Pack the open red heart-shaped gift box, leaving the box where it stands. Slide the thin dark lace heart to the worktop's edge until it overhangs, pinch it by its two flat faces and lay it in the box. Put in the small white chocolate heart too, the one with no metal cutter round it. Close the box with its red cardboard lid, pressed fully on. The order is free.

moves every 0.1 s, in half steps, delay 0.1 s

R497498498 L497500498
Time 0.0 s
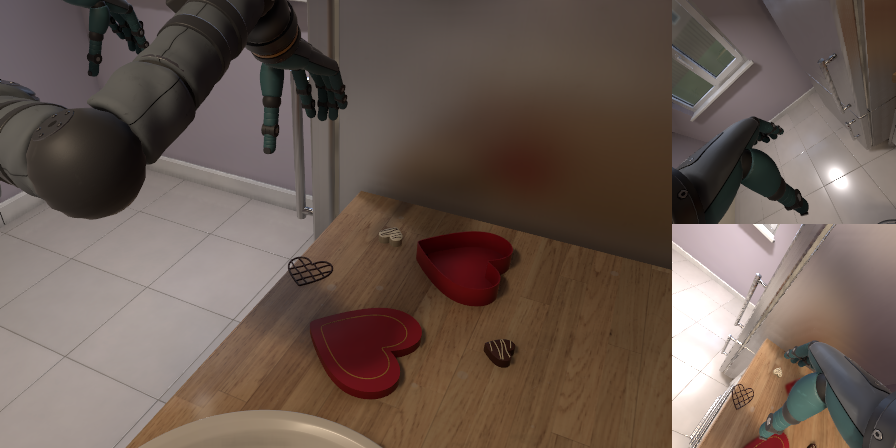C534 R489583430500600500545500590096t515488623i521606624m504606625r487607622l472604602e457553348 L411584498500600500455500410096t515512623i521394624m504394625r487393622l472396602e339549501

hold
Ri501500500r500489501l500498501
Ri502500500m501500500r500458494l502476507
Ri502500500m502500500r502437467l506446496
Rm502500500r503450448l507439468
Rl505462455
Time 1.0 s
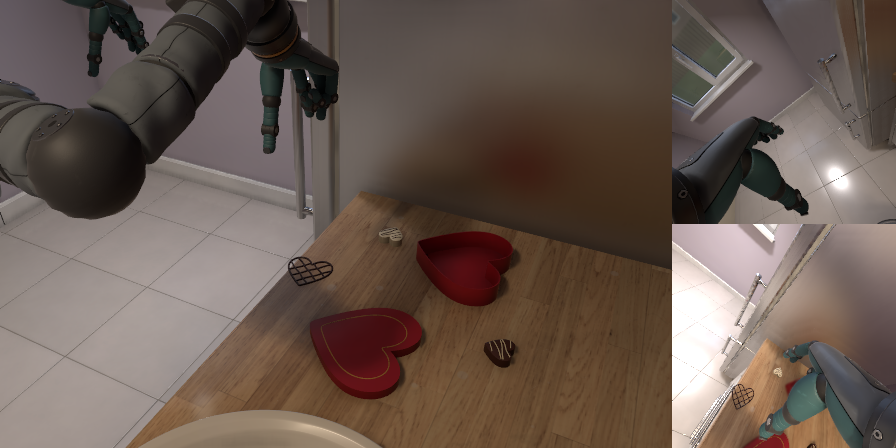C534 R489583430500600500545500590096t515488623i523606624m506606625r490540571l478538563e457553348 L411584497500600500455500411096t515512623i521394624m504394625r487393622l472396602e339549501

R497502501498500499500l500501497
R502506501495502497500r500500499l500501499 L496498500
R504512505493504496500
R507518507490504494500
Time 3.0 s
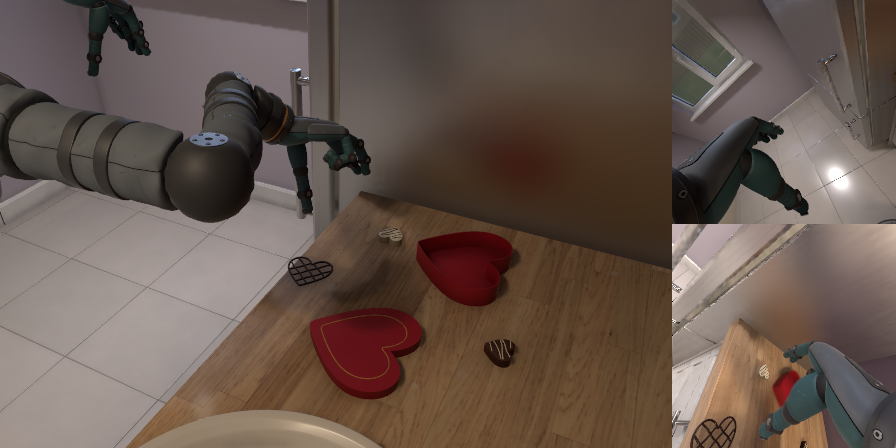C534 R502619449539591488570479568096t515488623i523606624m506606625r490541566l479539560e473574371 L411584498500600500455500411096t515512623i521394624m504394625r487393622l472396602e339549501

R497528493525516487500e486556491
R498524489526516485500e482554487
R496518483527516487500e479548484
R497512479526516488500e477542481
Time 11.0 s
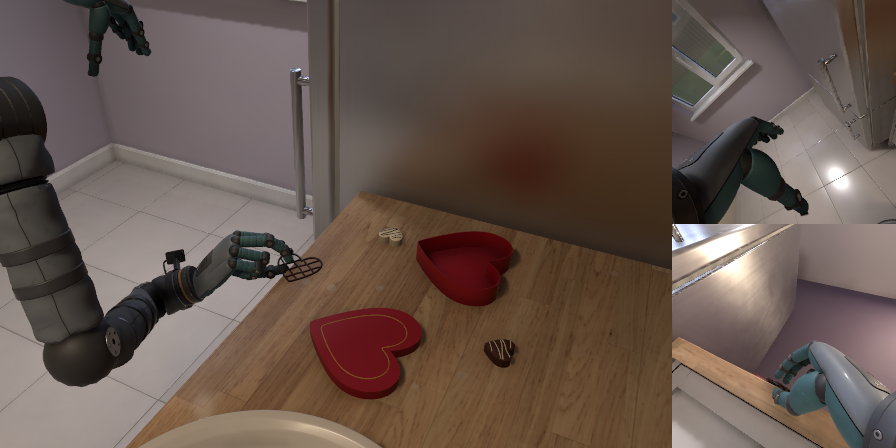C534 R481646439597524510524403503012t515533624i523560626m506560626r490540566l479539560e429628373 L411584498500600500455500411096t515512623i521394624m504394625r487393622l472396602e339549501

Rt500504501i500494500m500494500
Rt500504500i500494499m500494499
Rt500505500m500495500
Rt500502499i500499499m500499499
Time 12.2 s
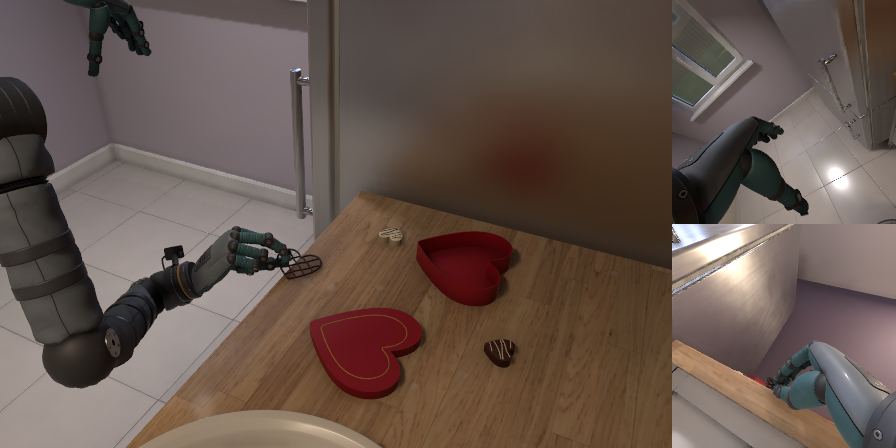C534 R481641438596526510526403503000t516539625i523551625m507553625r491540561l479539555e431626369 L411584498500600500455500411096t515512623i521394624m504394625r487393622l472396602e339549501

R532432499495492523500r500501497l500501498
R559438500495490523500
R582450502496490521500
R592462501497492519500r499501499l500501498e565450487
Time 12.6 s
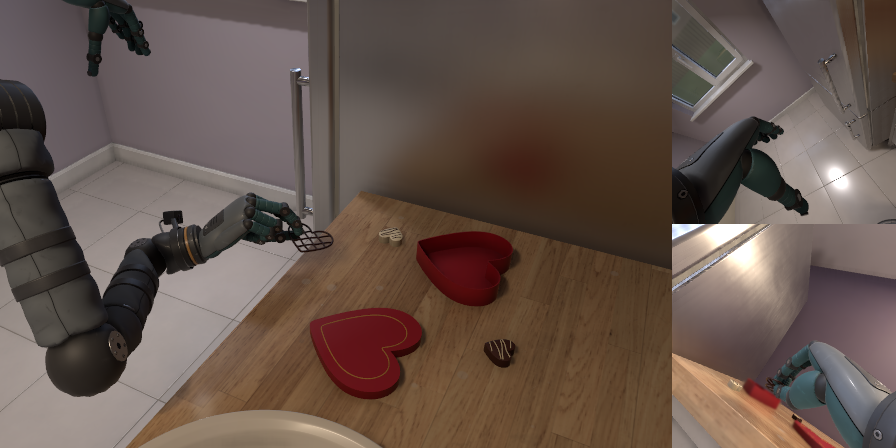C534 R488629438590541514540409508000t516539625i523551625m507553625r491541558l479540553e437620363 L411584498500600500455500411096t515512623i521394624m504394625r487393622l472396602e339549501

R596472502498494518500e561450494
R596478502498494515500e553454498
R599486501497496512500r500501499e547458504
R600494499498496511500e543464511
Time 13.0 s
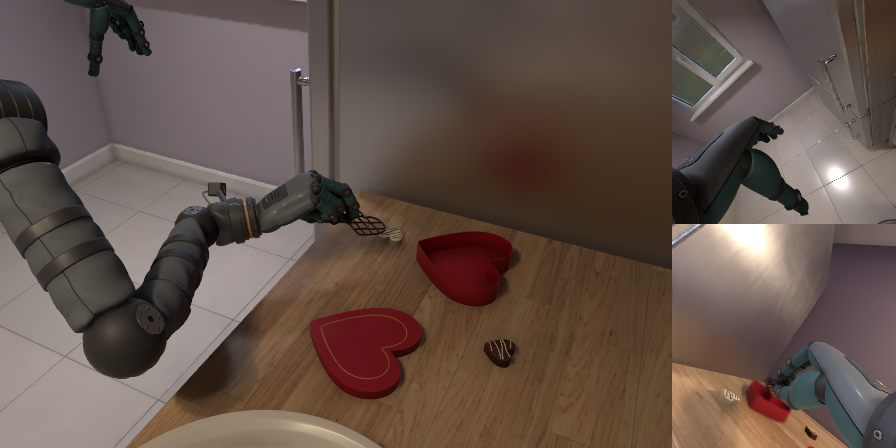C534 R510623439582554518552416513000t516539625i523551625m507553625r490542557l478541551e450609360 L411584498500600500455500411096t515512623i521394624m504394625r487393622l472396602e339549501

R603498499498498511500e538470515
R603502499499498509500e536476522
R601504498499498509500e532478528
R596506497499498509500e531484534
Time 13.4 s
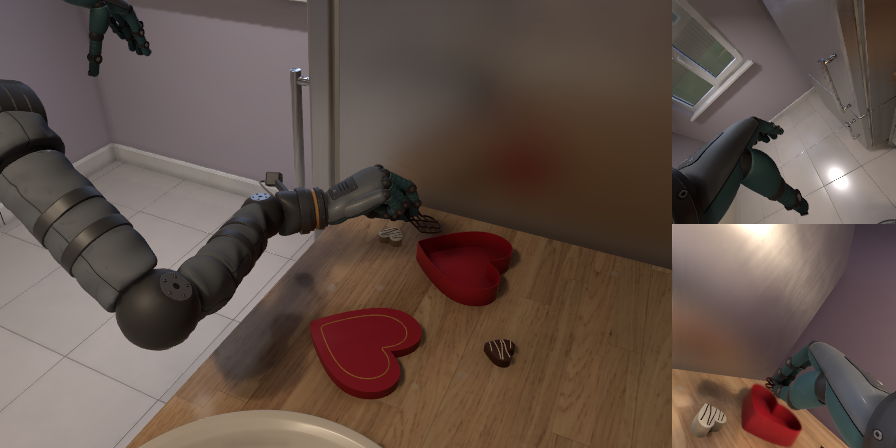C534 R535623440576561520559421516000t516539625i523551625m507553625r490542556l478541551e461600365 L411584498500600500455500411096t515512623i521394624m504394625r487393622l472396602e339549501

R580504496500498507500
R557502496500500504500
R531500496
R510500495499500502500
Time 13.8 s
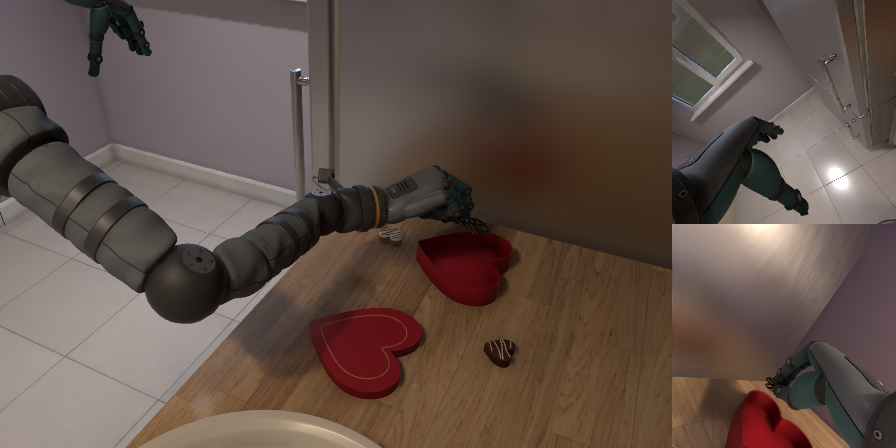C534 R550624441573565521563424518000t516539625i523551625m507553625r490542556l478541551e464599369 L411584498500600500455500411096t515512623i521394624m504394625r487393622l472396602e339549501

hold
hold
hold
hold
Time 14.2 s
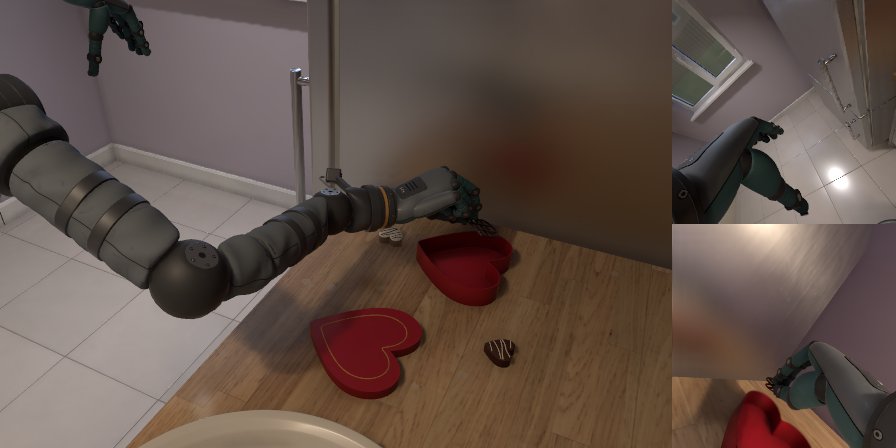C534 R552624440572566520563425518000t516539625i523551625m507553625r490542556l478541551e465599370 L411584498500600500455500411096t515512623i521394624m504394625r487393622l472396602e339549501

R498518499
R498536499
R498542499
R499538497
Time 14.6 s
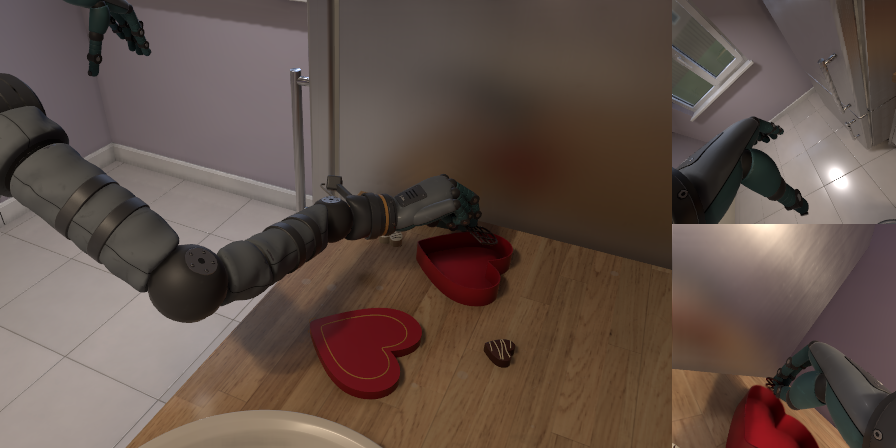C534 R552629440572566520563425518000t516539625i523551625m507553625r490542556l478541551e464602371 L411584498500600500455500411096t515512623i521394624m504394625r487393622l472396602e339549501

R498530499
R496520500t500506498i500497499m499497499r500501500
R496510500501500503500t500502500i500499500m500499500
R497500498498500506500t500499500i500501500m500501500r500499500
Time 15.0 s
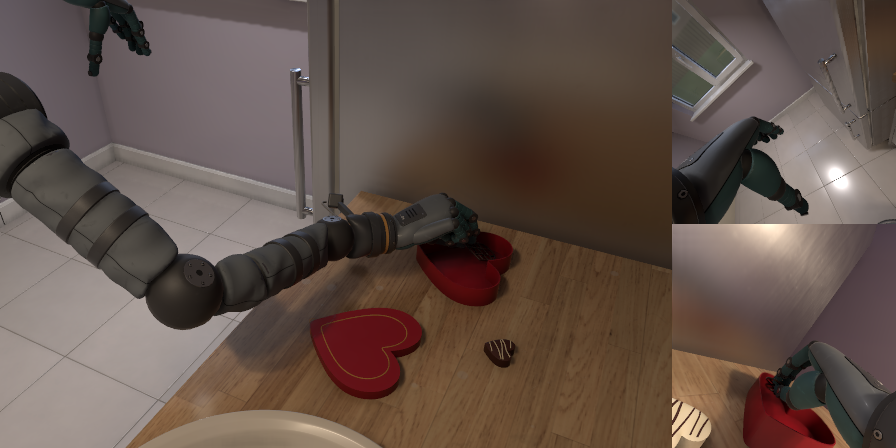C534 R552636440572566520563425518000t516539625i523551625m507553625r490542556l478541551e461606374 L411584498500600500455500411096t515512623i521394624m504394625r487393622l472396602e339549501

R499496497496502510500t500499500r500499500
R499498497497502512500t500498500i500502500m500502500
R498500499495500518500t500498500i500503500m500503500
R497502501493498526500t500495500i500508500m500506500r500500501l500499501
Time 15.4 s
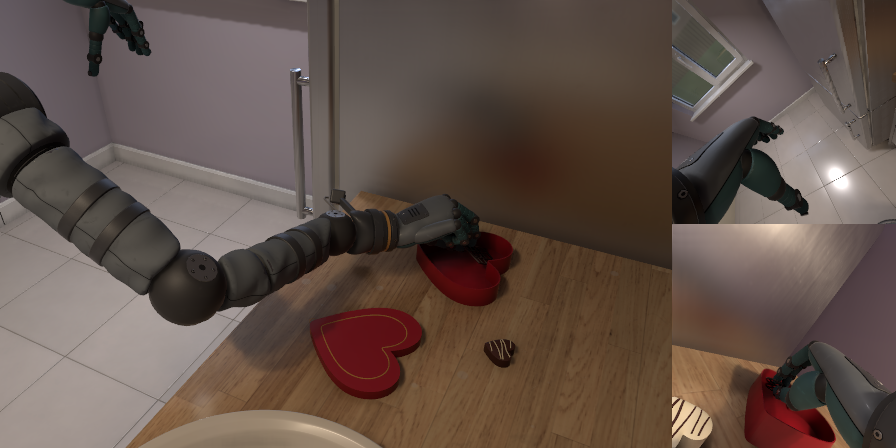C534 R552637440568571519569430519002t515537625i524552625m507554626r490542556l478541551e463604374 L411584498500600500455500411096t515512623i521394624m504394625r487393622l472396602e339549501

R498502499491500530500t500490499i500514500m500511499r500498503l501498503
R497502498491500530500t500500499i500503500m500501500r500499506l500498505
R495502497491500530500t500498500i500504500m500503500
R495502497492500531500t500494500i500506500m500507500r500500503l500500502
